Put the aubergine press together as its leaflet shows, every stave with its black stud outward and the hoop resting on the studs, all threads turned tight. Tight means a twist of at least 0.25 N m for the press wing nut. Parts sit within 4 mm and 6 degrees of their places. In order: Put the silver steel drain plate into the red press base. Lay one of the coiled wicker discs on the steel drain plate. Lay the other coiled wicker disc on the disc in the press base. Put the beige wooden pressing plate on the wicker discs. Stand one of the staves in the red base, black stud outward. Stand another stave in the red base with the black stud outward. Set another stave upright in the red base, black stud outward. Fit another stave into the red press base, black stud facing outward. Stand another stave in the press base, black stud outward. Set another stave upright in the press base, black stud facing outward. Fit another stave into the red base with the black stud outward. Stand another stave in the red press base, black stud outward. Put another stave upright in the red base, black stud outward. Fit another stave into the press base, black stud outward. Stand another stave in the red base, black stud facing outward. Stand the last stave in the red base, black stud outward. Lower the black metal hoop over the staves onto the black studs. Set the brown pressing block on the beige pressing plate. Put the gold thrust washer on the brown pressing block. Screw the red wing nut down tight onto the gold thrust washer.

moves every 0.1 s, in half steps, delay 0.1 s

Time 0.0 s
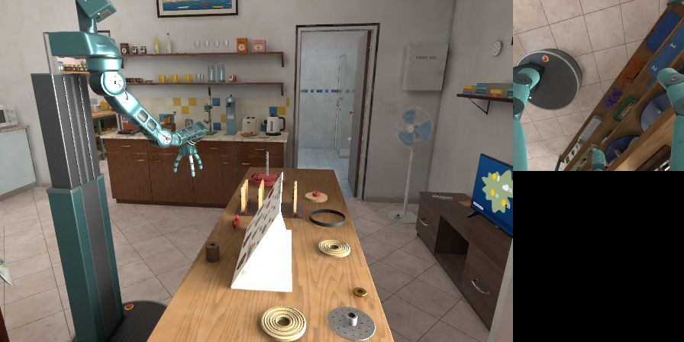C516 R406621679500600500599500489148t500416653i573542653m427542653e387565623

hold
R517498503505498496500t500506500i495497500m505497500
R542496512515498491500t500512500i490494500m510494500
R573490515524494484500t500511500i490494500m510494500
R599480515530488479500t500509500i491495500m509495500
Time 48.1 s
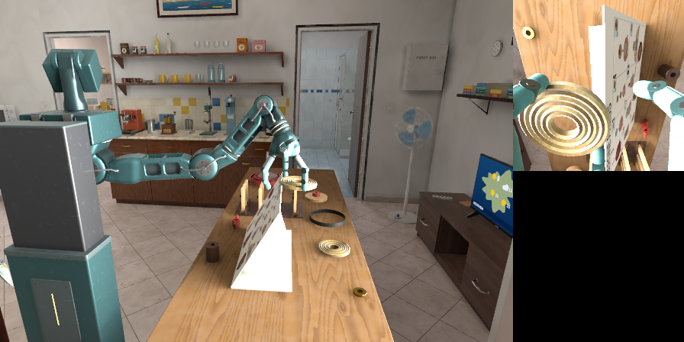C516 R521578495501600502419500558114t500428652i545526653m438536651e459565498

R465500634501472498500t500522501i491495499m529482500
R465504634500472500500t500517501i503502501m523485501
R463506633498474499500t500514501i512507502m518487501
R460506631499474497500t500512501i513507501m516489501
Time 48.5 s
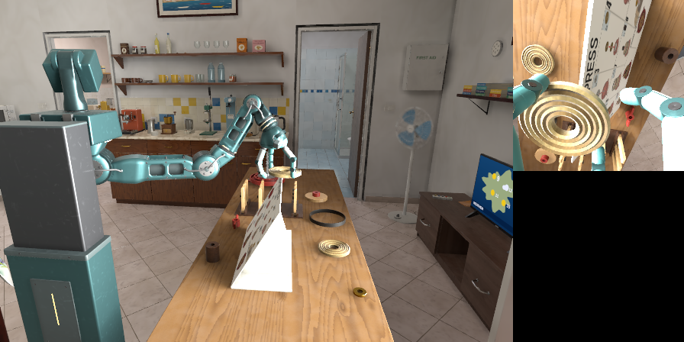C516 R513578527503600501408502538107t500428651i537521652m439535651e455571520

R458510627501474498500t500510502i511506501m513490502
R455514620502474501500t500509501i508505500m512491501
R458512604502478501500i506503500m511492501
R465512582502482501500t500509501m510493501
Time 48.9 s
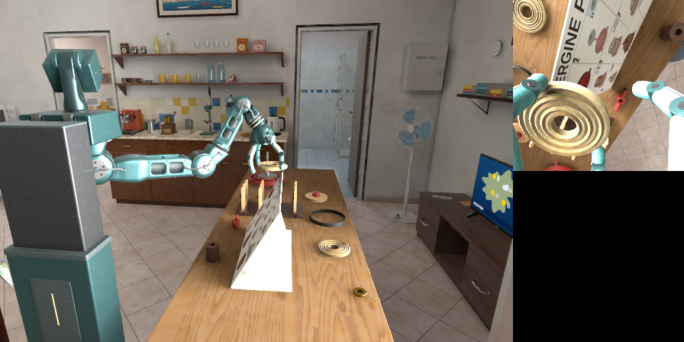C516 R504581553503600502402502521117t500427651i548528653m438536651e448574535

R477508552502488501500t500508502i503502500m509493502
R488504523t500509502i501501500m511492502
R498500503t500513502i496498500m515490502
Rt500518501i488493499m522486501
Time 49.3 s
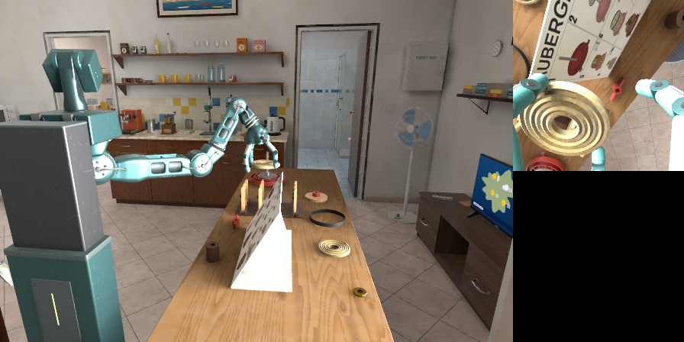C516 R501582560502600502401502516118t500427652i550529653m438536651e446574539

Rt500526501i479488498m532480499
Rt500528500i480489497m535478498
Rt500520501i495497500m527483500
Rt500515501i509505501m520487501 B504500500
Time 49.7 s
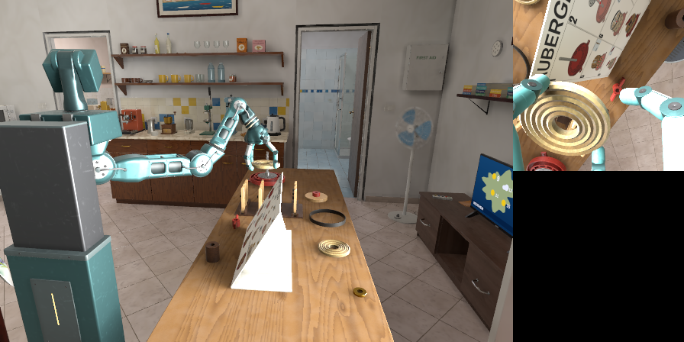C516 R501582560502600502401502516102t500429652i530518651m439535651e446574538

Rt500512501i514508502m517488501 B512500500
Rt500511501i513508501m514490501 B521500500
Rt500510501i510506500m512491501 B529500500
Rt500509501i507504500m511492501 B536500501
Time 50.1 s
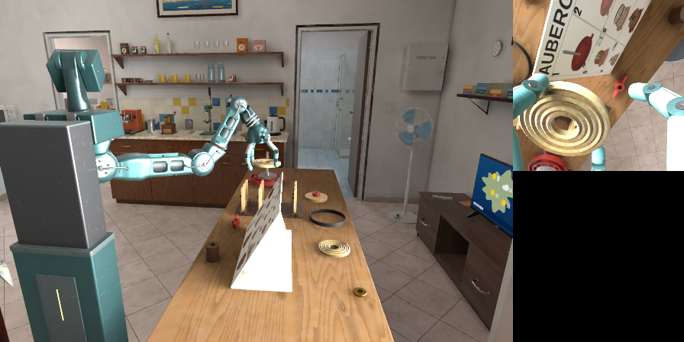C516 R502582565502600503401502516113t500428651i544525653m438536651e447574543

Rt500508501i505503500m511493501 B543500501
Rt500507501i504502500m510493501 B550500501
Rm510494502 B556500501
Rt500510502i499499500m513491502 B561500500
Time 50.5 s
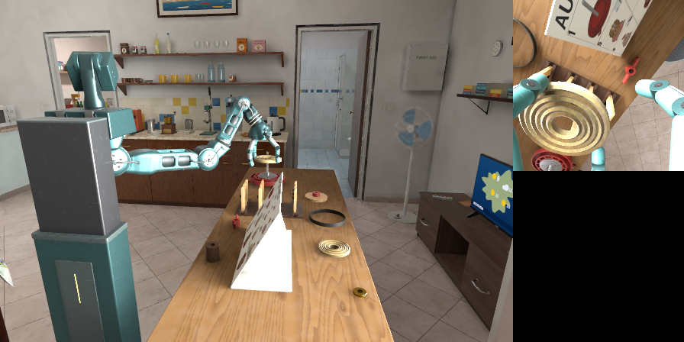C516 R505582587502600503401502516119t500427651i551529653m438536651e450574566

Rt500515502i493496500m518488502 B565500500
Rt500521501i485491499m526484500 B569500500
Rt500528500i478488497m533479498 B571500500
Rt500524501i487492499m530481500 B572500499
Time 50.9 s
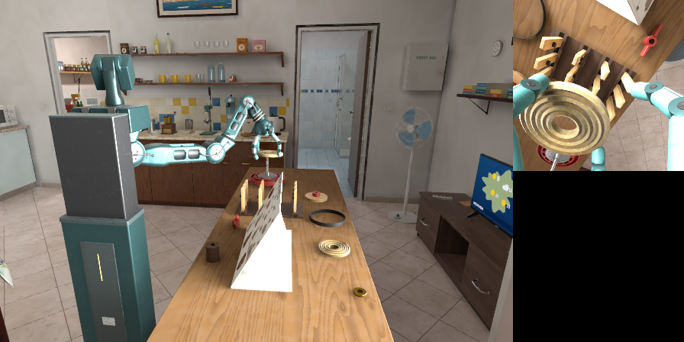C516 R508582613502600503401502516110t500428652i541524652m439535651e452574588

Rt500518501i500500501m524485500 B572500499
Rt500514501i510506502m520487501 B571500499
Rt500512501i513507501m516489501 B569500499
Rt500511501i511506500m514490501 B567500500
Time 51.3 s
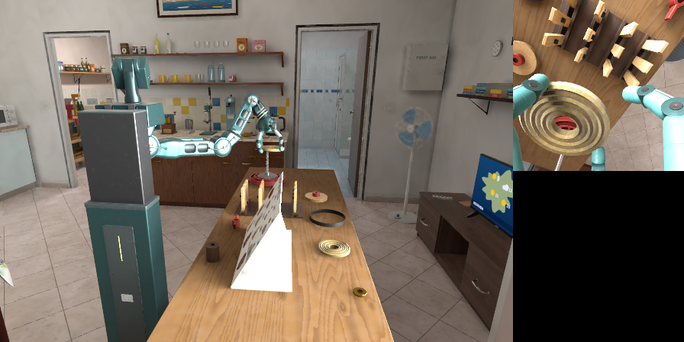C516 R513582646502600502401502516110t500428651i540523653m439535651e458574625

Rt500510501i509505500m512491501 B563500500
Rt500509501i506504500m511492501 B558500500
Rt500508501i505503500m510493501 B553500499
Rm510493502 B547500499
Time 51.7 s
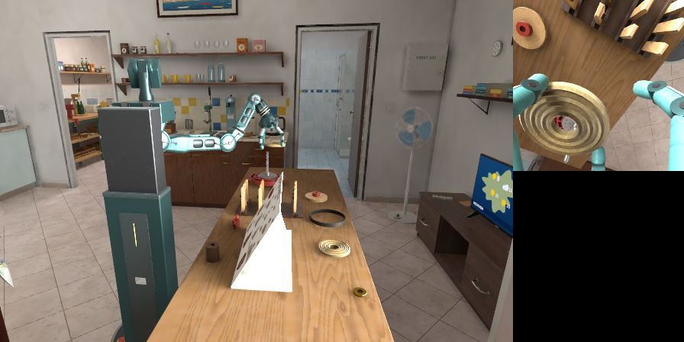C516 R517582672502600502401502516117t500428651i549528653m438536651e461574650

Rt500507502i503502500m509494502 B539500499
Rt500510502i498499500m513491502 B532500500
Rt500515502i492496500m519488502 B524500500
Rt500522501i483490499m527483500 B516500500
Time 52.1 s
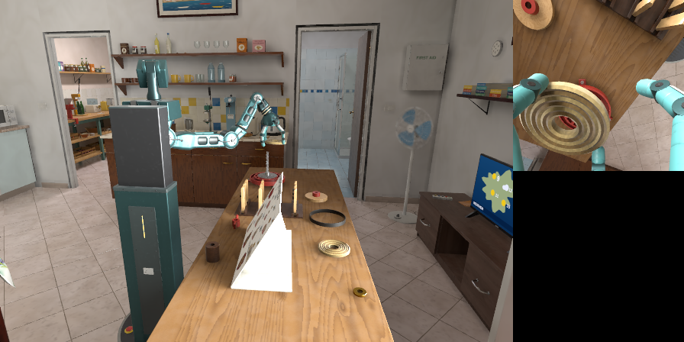C516 R519582686502600502401502516116t500428652i548528653m439535652e463574664

Rt500529500i477487497m535478498
Rt500525501i486492498m531481499
Rt500519501i501500500m524484500
Rt500514501i512507502m519487501
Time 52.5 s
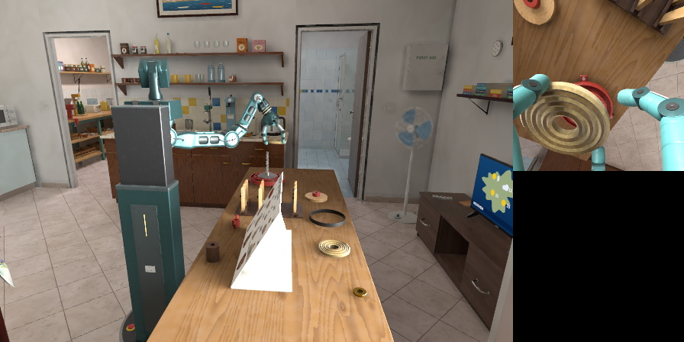C516 R519582687502600502401502516102t500429652i531518651m439535652e463574666

Rt500512501i514508502m516489501
Rt500510501i512507501m513490501
Rt500509501i509505500m512491501
Rt500509501i507504500m510492501
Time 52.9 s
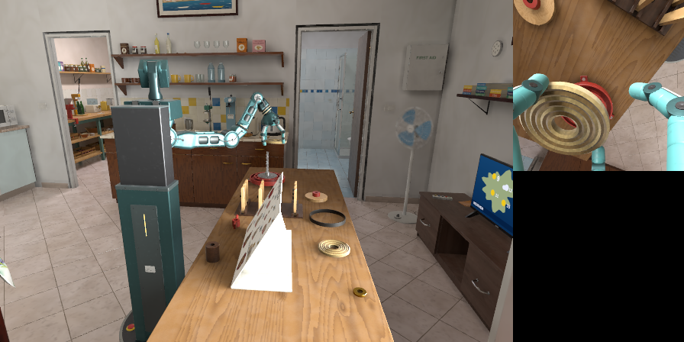C516 R519582687502600502401502516114t500428651i546526653m439535651e463574666

Rt500508501i505503500m510493501
Rm509493501
Rm510493502
R500504512500498500500t500512502i496498500m515490502
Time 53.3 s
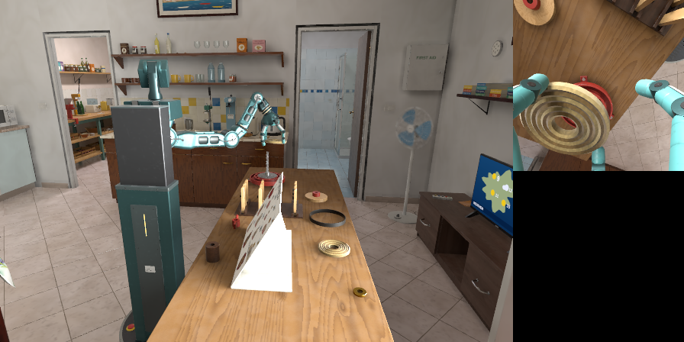C516 R519582687502600502401502516118t500428651i550529653m438536651e463574666

R497512538500494500500t500517501i490494499m521486501
R492522568500490500500t500524501i482489498m529482499
R486536597500484500500t500525501i483490498m531480499
R478548614501480498500t500520501i494497499m526484500
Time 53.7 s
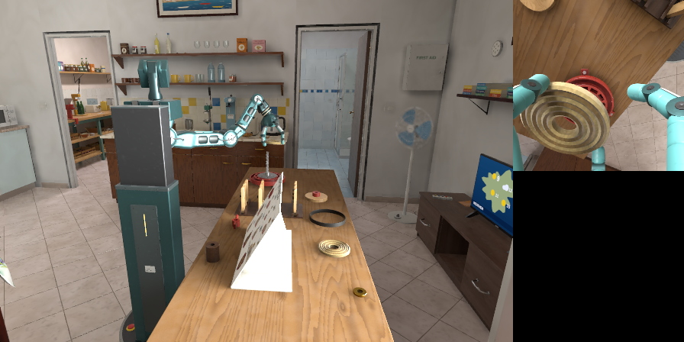C516 R518587700502600502400501509105t500429652i535520652m439535651e460574672

R469556617503478499500t500515501i506503501m520487501
R467558605504480498500t500512501i512507501m516489501
R473552580508486495500t500511501i512507501m513490501
R483540553510490495500t500510501i509505500m511491501
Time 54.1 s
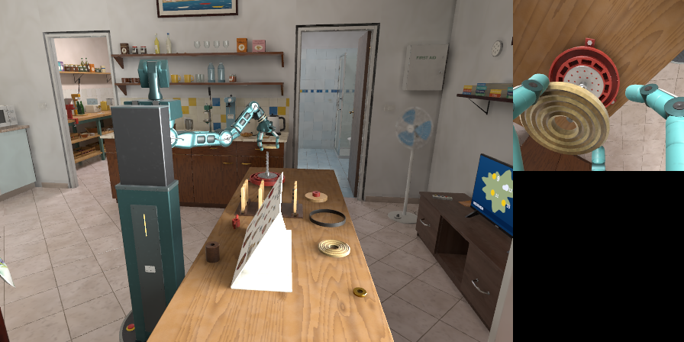C516 R512597720502600504400502496110t500428651i541524652m439535651e454575679

R494520525t500509501i507504500m510492501
R498504506t500508501i505503500m510493501
Rt500507501i504502500m510493501
Ri503502500m509494501
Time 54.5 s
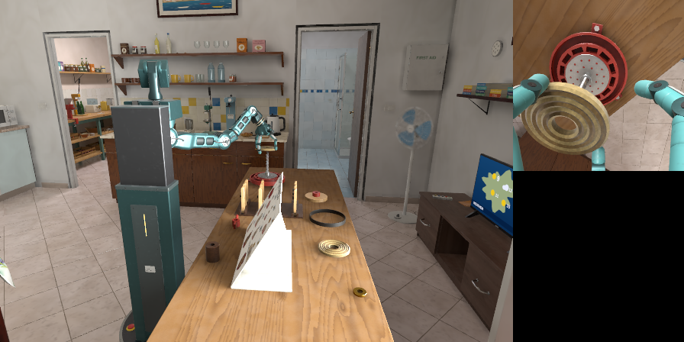C516 R511601725504600508400504493118t500428651i550529652m438536651e451580681

Rt500508501i501500500m510493501
R500500500t500512502i495497501m515490502
R500518500t500517502i488493500m522486501
R500544500t500523501i482489498m529482500
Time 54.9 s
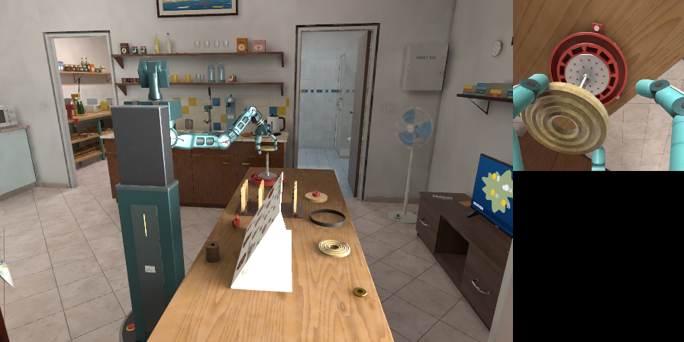C516 R511602725504600508400504493114t500428652i546527653m439535651e451581680

R500570500t500522501i486492498m527483500
R500586500t500518501i498499500m522485501
R500596500t500514501i508504501m518488501
R498600499t500511501i511506501m515490501
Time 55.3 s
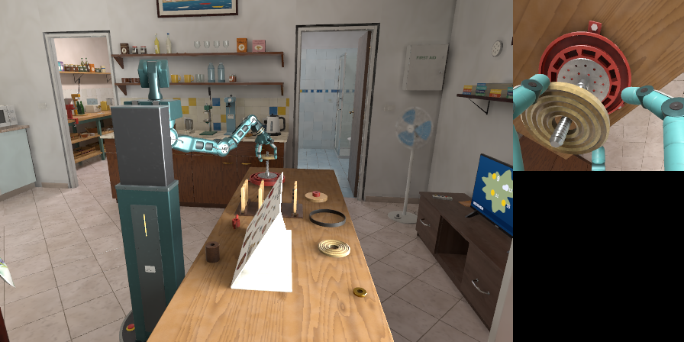C516 R511620725504600508400504493107t500428652i537522652m439535651e449592678

R498588499t500510501i510506500m513491501
R500572500t500509501i508505500m511492501
R500554500t500508501i506504500m510493501
R500544500i505503500m509493501
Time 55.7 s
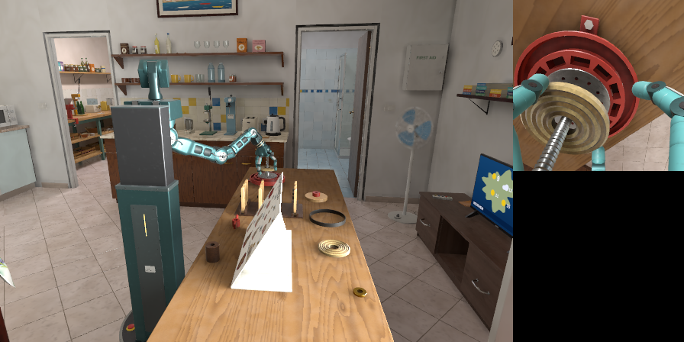C516 R511635725503600508400504493115t500428651i547527652m439535651e447599676

R500538500t500507501m509494501
R500536500m509494501
R498524499t500510502i498499501m513491502
Rt500514502i492496501m518488502
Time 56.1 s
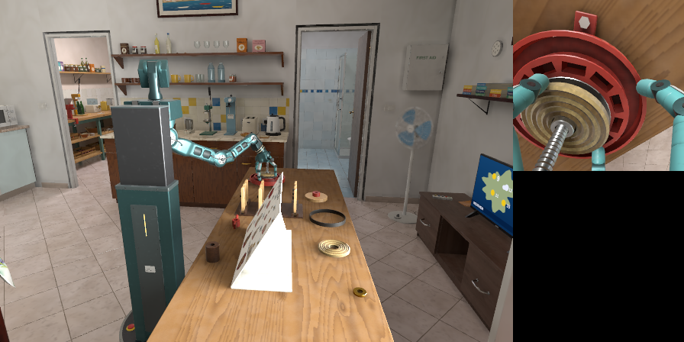C516 R511643725503600508400504493118t500428652i551529653m439535651e445603675

Rt500520502i485492500m525484501
Rt500526500i480489497m531481499
Rt500520501i488493498m525484500
Rt500508501i502501500m510494501
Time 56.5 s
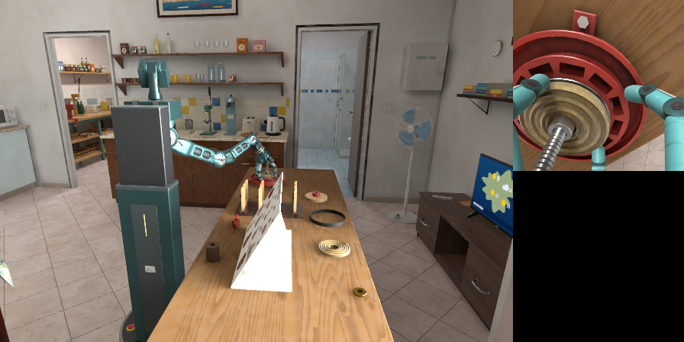C516 R511643725504600508400504493103t500429652i533519651m439535651e445604675

R500498500t500499500i513507502m499500500
Rt500498500i513508502m499501500
R500498500t500498500i509505501m499501500
R500498500t500498500i506503500m499501500
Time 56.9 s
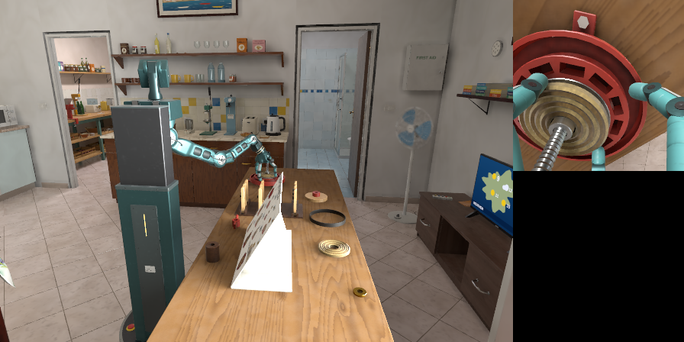C516 R511643725504600508400504493117t500425652i545526653m437536651e445603675

Rt500496500i506503500m497502500
R500498500t500493500i515508500m493504501
Rt500490500i522513499m490506501
Rt500494501i520512499m493504501
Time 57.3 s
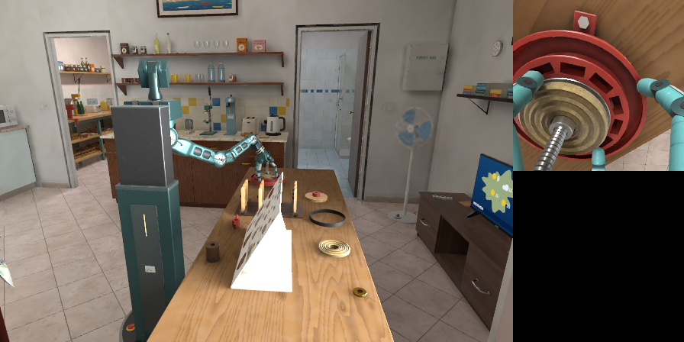C516 R511643725504600508400504493139t500418652i560535654m430541652e445603675

hold
Rt500501500m501499500
R500498500t500502500
R498480496t500501500i501501500m500500501
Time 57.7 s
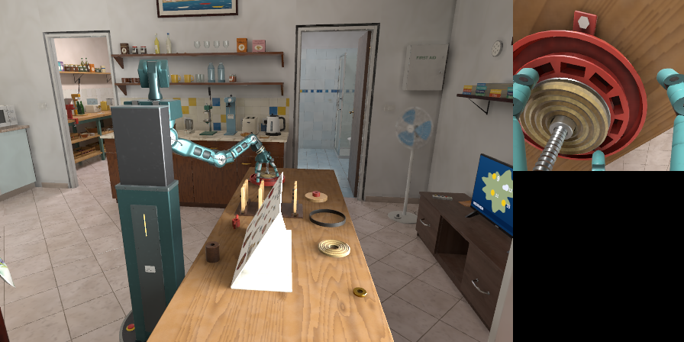C516 R511643725504600508400504493148t500416652i572542653m428542652e445603675

R495456490t500499500m499501500
R475442487501498503500t500499500
R454440487501494506500
R424450497501486510500
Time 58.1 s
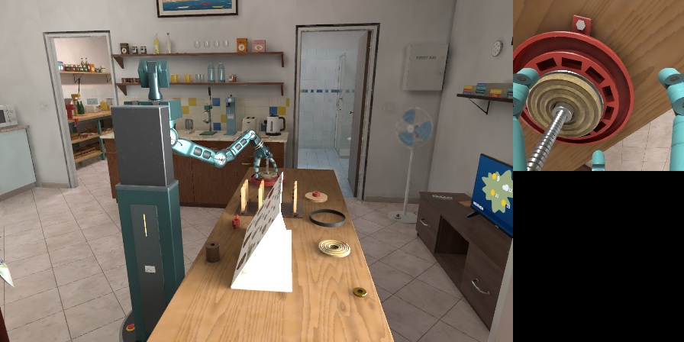C516 R506632723502600509400503491148t500415652i573542653m427542652e445604675

R403464507499480513500
R409482528498476511500
R435494551498474506500
R477502563497478501500
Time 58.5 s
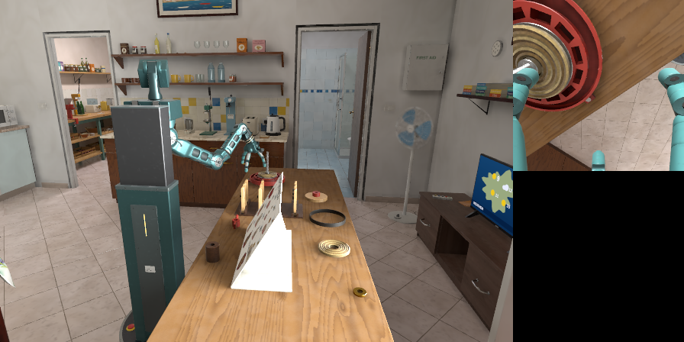C516 R489627727495600508403497478148t500415652i573542653m427542652e440607677

R514506563496484495500
R537508550496490491500
R542506531496496488500
R529504514
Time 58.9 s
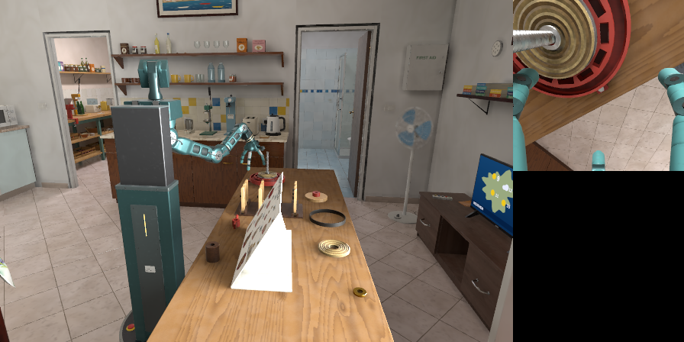C516 R493628738498600504405500467148t500415652i573542653m427542652e439600683

R511500505
hold
hold
hold
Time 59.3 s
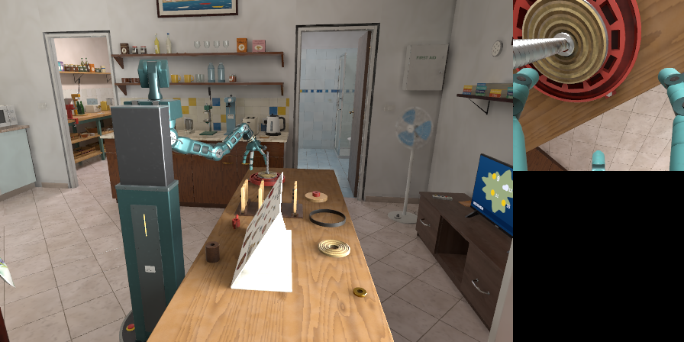C516 R495628739501600504405502468148t500415652i573542653m427542652e440596684

B505500505
B514500515
R501502503 B527501528
R499506509 B538501540
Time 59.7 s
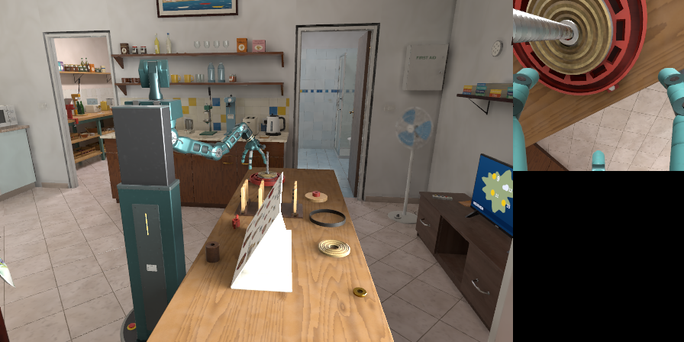C516 R490628748500600505407502464148t500415652i573542653m427542652e437597691

R497506512 B548502549
B556503557
R496500502 B562504563
B565504565
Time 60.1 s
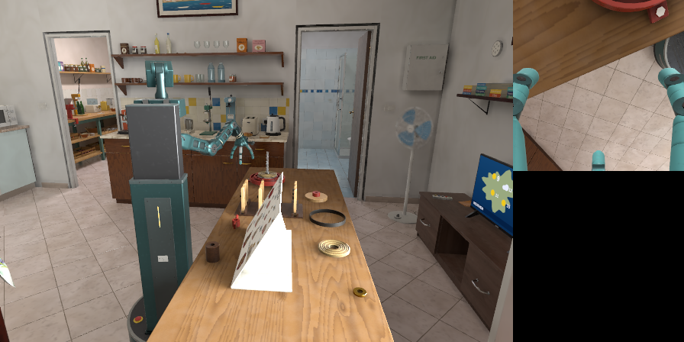C516 R466629787500600504414502449148t500415652i573542653m427542652e423596721

R496500502 B566504566
B565504565
R498498499 B561504562
B554503555
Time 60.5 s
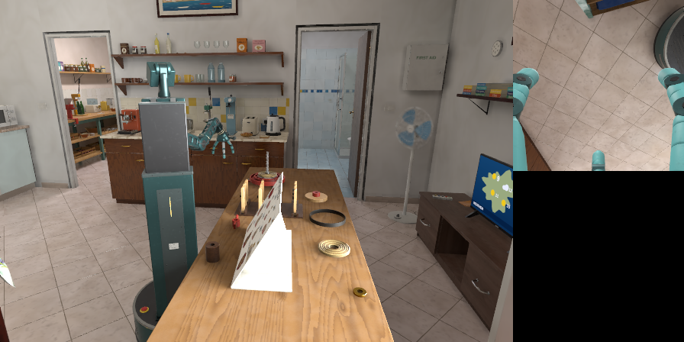C516 R429629827499600504426502433148t500415652i573542653m427542652e400596753

B546502545
B536502535
R505496496 B525501525
B513501513
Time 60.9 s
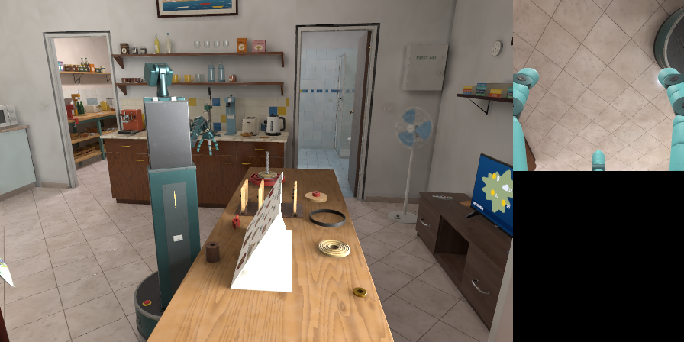C516 R404629846499600503434502425148t500415652i573542653m427542652e384596770

R506496494 B505501502
B503501498
B506501495
R499502502 B511501492
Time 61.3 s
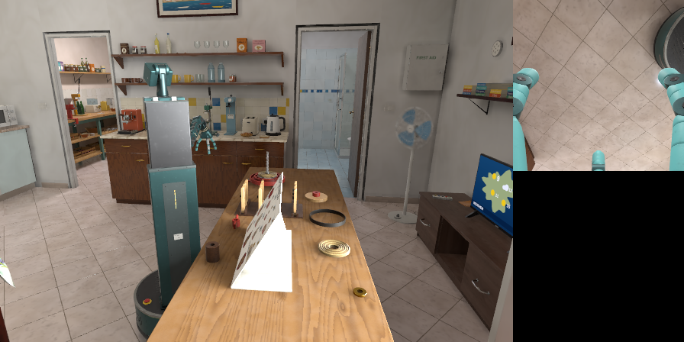C516 R404628847499600504434502425148t500415652i573542653m427542652e384596771

B515500488
B518500485
B522500482
B526500480
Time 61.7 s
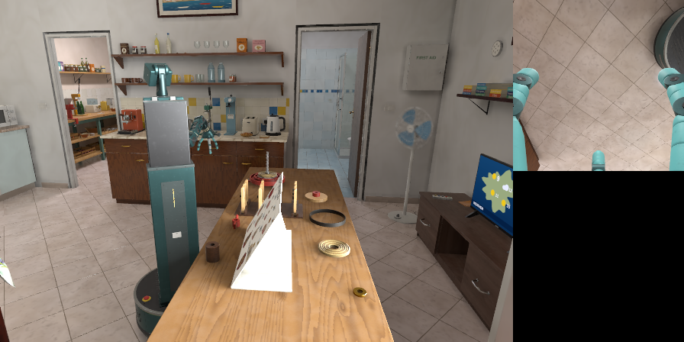C516 R408629853499600504431502428148t500415652i573542653m427542652e384597779

R500500500 B529500476
R501502503 B532500473
B535499471
B539499468
